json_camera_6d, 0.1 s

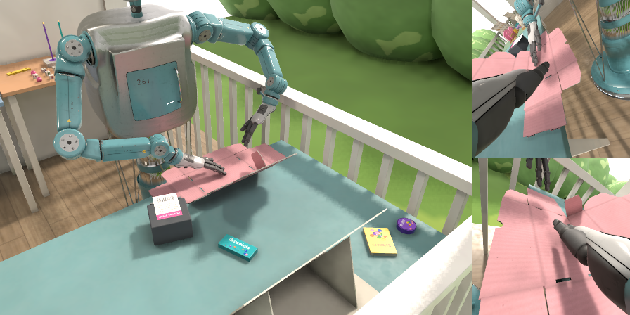R -145 75 1498, 9 68 73, 100 -8 -6, 28, tips 55 104 74, 27 143 97, 9 150 105. L 93 -89 1632, 4 82 56, 60 -47 64, 28, tips 55 -104 74, 26 -140 101, 5 -153 102. Base. Camera 1628, -2 -84 -55
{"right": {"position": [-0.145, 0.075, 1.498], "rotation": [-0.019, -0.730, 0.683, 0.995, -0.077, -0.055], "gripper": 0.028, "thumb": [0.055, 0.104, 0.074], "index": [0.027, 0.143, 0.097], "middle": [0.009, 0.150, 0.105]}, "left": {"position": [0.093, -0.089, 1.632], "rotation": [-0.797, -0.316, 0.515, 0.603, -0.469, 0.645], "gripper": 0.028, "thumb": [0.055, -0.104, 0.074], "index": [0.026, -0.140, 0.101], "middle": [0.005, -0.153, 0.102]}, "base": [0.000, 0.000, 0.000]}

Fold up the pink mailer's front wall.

{"right": {"position": [-0.149, 0.082, 1.500], "rotation": [-0.015, -0.761, 0.648, 1.000, 0.005, 0.028], "gripper": 0.012, "thumb": [0.054, 0.104, 0.074], "index": [0.027, 0.143, 0.097], "middle": [0.003, 0.134, 0.118]}, "left": {"position": [0.064, -0.097, 1.653], "rotation": [-0.822, -0.301, 0.482, 0.569, -0.461, 0.682], "gripper": 0.028, "thumb": [0.055, -0.103, 0.074], "index": [0.027, -0.144, 0.096], "middle": [0.005, -0.154, 0.101]}, "base": [0.000, 0.000, 0.000]}
